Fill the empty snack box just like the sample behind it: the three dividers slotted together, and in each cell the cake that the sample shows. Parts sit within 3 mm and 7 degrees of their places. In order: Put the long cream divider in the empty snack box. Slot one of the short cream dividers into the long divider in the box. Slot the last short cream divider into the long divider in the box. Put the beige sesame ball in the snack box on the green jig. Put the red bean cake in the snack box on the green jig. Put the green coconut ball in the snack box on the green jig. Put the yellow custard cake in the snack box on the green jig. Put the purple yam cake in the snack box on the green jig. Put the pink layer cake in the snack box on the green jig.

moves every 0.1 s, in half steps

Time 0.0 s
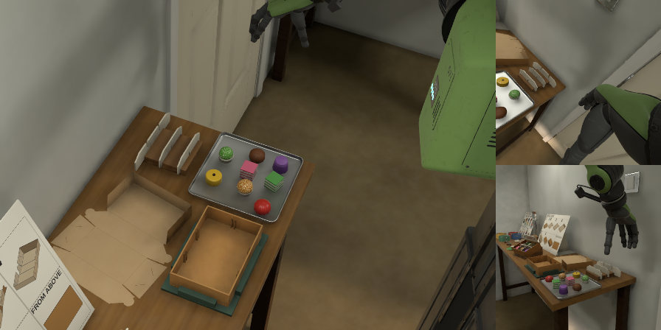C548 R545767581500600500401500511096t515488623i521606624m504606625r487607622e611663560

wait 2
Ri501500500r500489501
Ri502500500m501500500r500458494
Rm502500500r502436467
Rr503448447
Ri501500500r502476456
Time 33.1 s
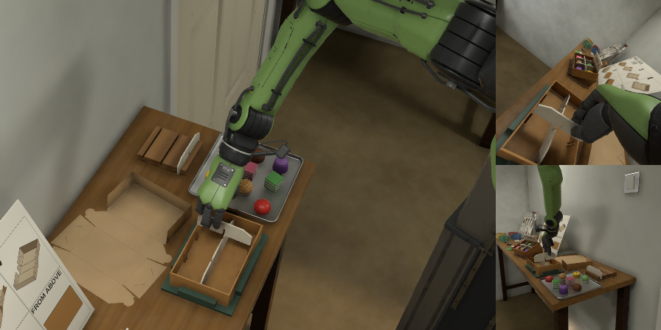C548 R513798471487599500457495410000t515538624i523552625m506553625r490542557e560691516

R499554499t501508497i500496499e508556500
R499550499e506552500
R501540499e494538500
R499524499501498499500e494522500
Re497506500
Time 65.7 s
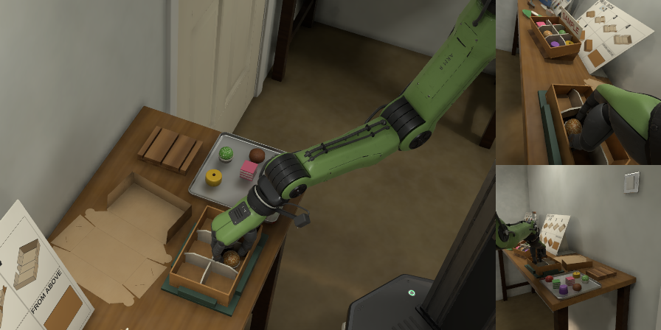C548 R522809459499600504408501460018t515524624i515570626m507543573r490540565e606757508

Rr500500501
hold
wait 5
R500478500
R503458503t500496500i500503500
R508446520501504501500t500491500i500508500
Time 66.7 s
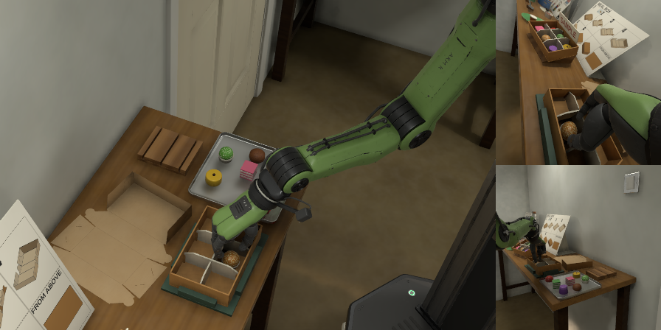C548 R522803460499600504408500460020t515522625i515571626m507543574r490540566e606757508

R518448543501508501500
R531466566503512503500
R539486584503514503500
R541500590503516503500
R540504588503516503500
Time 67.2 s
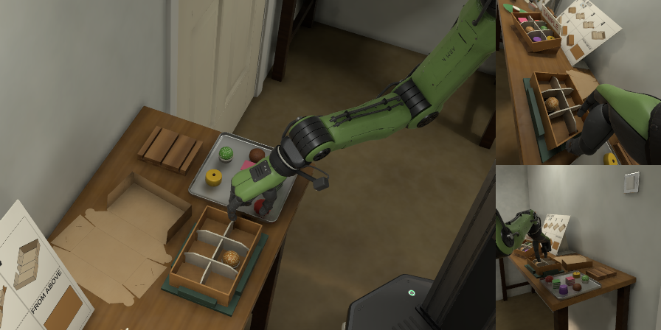C548 R531797479496600506404498472031t515515624i515578626m507543574r490540566e613759525

R538508580504514502500
R532508571504512502500
R527512559503508500500
R523514549501506501500
R517518533500506500500
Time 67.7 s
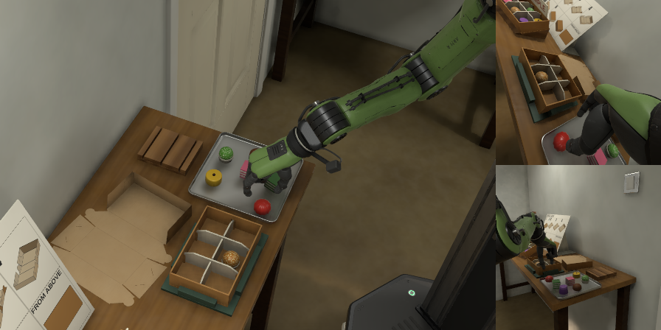C548 R538800496495600508402497480031t515515624i515578626m507543574r490540566e621755543

R508518520
R502512509
hold
hold
R501512501500502497500
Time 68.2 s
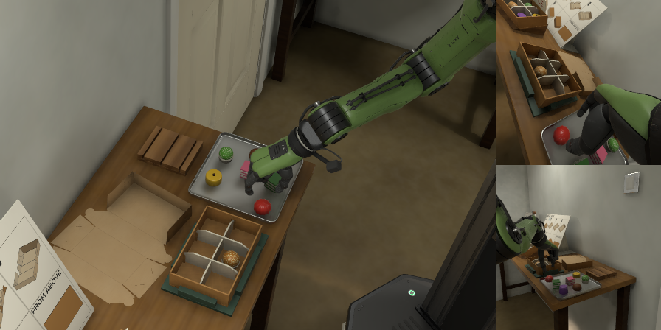C548 R539803498496600508402498481031t515515624i515578626m507543574r490540566e622755546

R501526501497504497500
R500536500497504497500
R500538500497502497500
R500534500499500499500
R500528500499498499500
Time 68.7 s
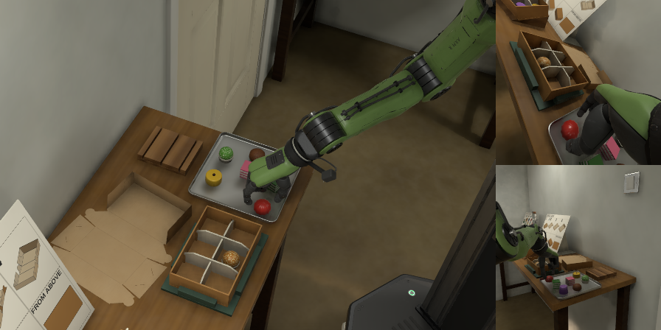C548 R539812498499600506401500483031t515515624i515578626m507543574r490540566e623756543

R500522500
R500516500500498500500
R500508500
hold
hold
R501500499t500506500i500495500
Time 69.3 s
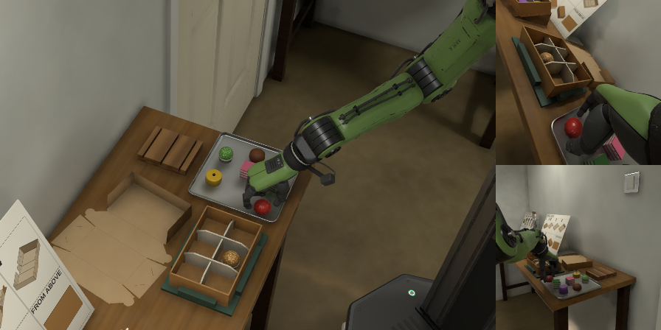C548 R539815498499600506402500482031t515515624i515578626m507543574r490540566e623756542

Rt500507500
Ri500494500
Rt500505500i500494500
Rt500504500i500494500
Rt500504500i500494500
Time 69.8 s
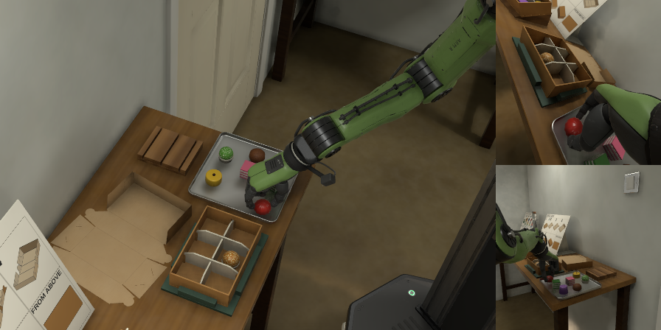C548 R539815498499600506402500482020t515523625i515571626m507543574r490540566e623756542

Rt500503499i500496499
Rt501505499i501494499m500500497r500500497
Rt501507498i501492498
Rm500500497r500500497
Rt500507499m500500497r500500497
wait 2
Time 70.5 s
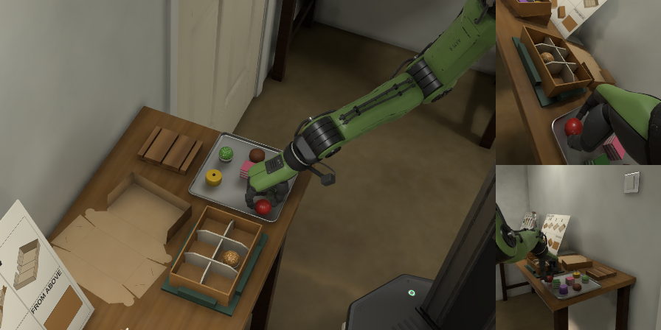C548 R539815498499600506402500482019t515523624i515569626m507544569r490540561e623756542

R500478500m500500498r500501499
R499456499501502501500
R489440488503500503500
R479434474501498504500
R462442453501496501500
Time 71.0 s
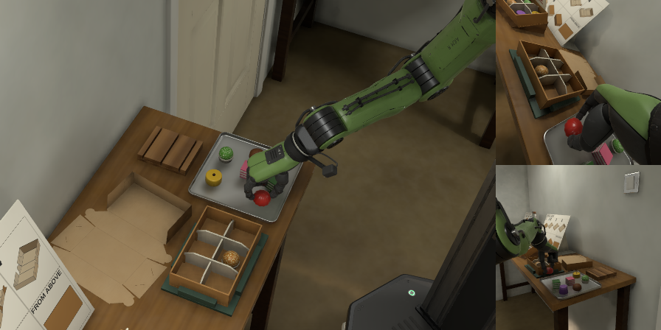C548 R537803495497600507402498482019t515523625i515569626m507544567r490541560e621756543

R449458435500492500500
R441470424500490500500
R438478421499488499500
R436486421499488499500
R437496422499488499500
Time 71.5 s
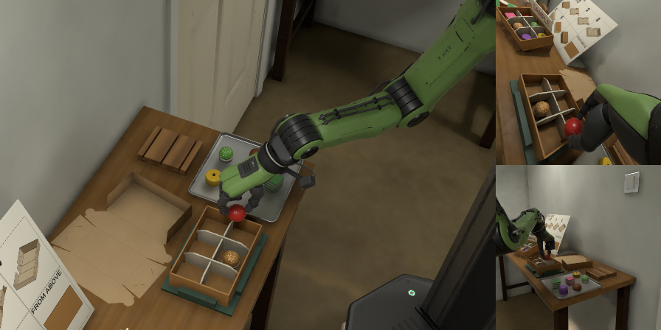C548 R522796476497600507404499473019t515523625i515569626m507544567r490541560e607757522

R437502422499488499500
R440504422499486499500
R446504430499488499500
R453504437497490500500
R463504450499492501500
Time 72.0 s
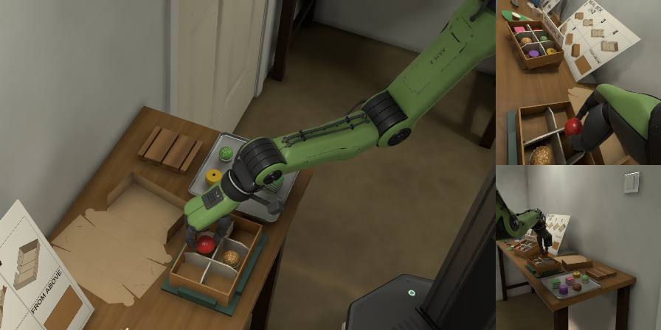C548 R507797457498600506407501463019t515523625i515569626m507544567r490541560e593750502

R471506462499494501500
R483512475499496501500
R491514484
R496510493500498500500
R499502499
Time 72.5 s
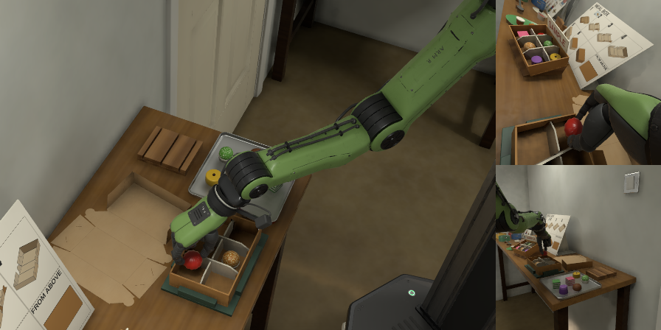C548 R502800450498600505409500459019t515523625i515569626m507544567r490541560e588746496

hold
hold
R499512501
R497526500
R497532500
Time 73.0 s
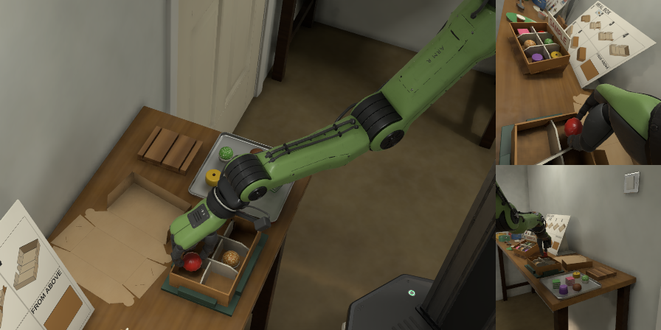C548 R502802451498600505409500459019t515523625i515569626m507544567r490541560e588746496

R500530500
R500526500
R500518500499500501500
R500508500
hold
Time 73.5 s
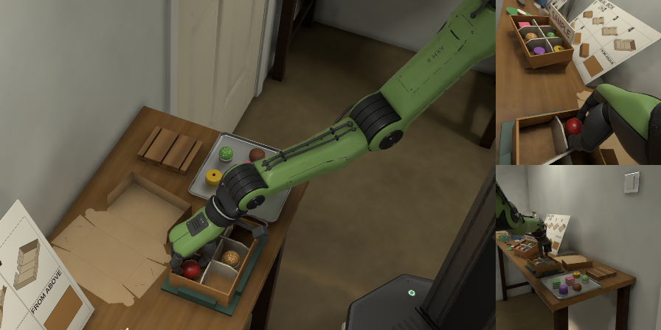C548 R502808451498600504409500459019t515523625i515569626m507544567r490541560e587745495

hold
Rt500505499i500495499
R500496500t500502500i500498500
Rt500499500i500501500
R500496500t500498500i500502500
Rt500497500i500503500
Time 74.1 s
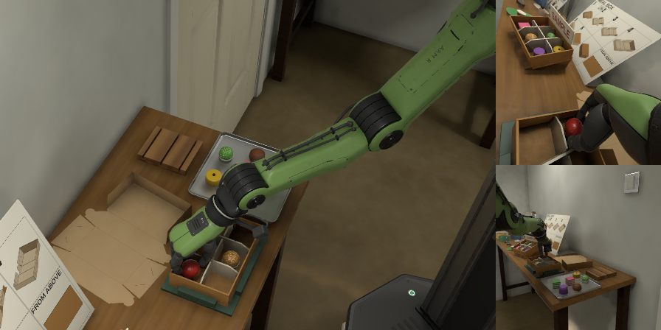C548 R502807451498600504409500459021t515521625i515571626m507544567r490541560e587745495

hold
Rt500499500i500502500m500500502r500500502
Rm500500504r500499503
Rt500501500m500500505r500499504
R500496500r500499503
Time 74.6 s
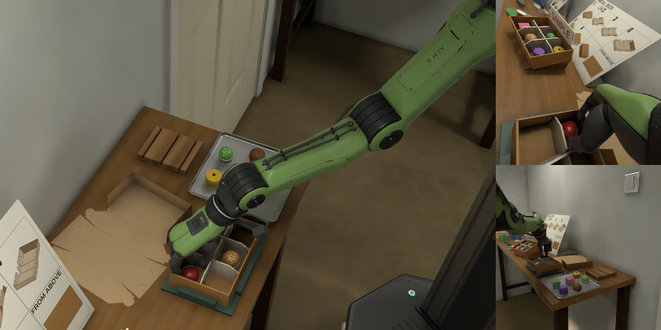C548 R502807451498600504409500459024t515520625i515573626m507543571r490540563e587745495

R501476501m499500503r500500503
R501456507500502500500t500497500i500503500
R504450534501510499500
R508456565501516499500m500500501
R514474590503522500500
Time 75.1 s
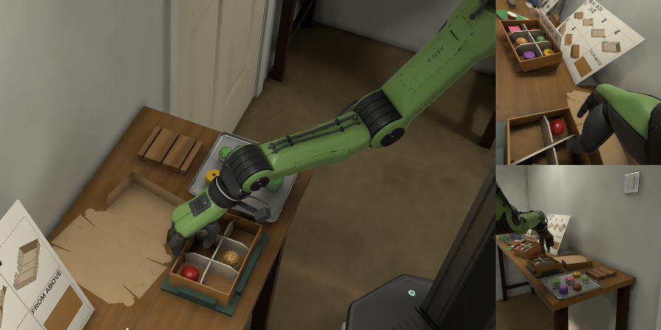C548 R503798458498600505406500465027t515518625i515576626m506543574r490540566e590748501

R515492603503526500500
R518502608503528500500
R519502607503528500500
R521502606503528500500
R521502608504528502500
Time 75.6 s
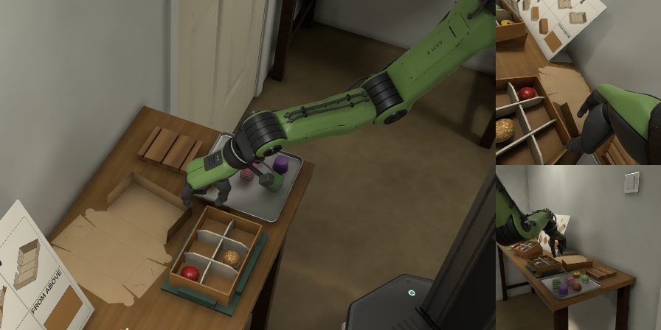C548 R507797485499600508401500490028t515517625i515576626m506543574r490540566e596752522

R521504608504530502500
R524502609504530502500
R525502607504532502500
R525502604504532502500
R523502596504530502500
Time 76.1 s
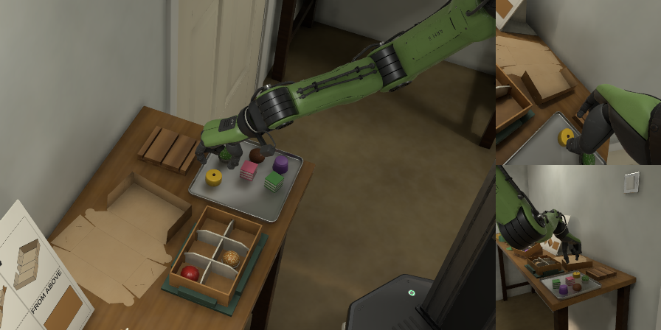C548 R513798514500599511402498518028t515517625i515576626m506543574r490540566e601749544

R522504589504526502500
R519508574504522502500
R516512562503518500500
R509516543503514500500
R506518527501508499500
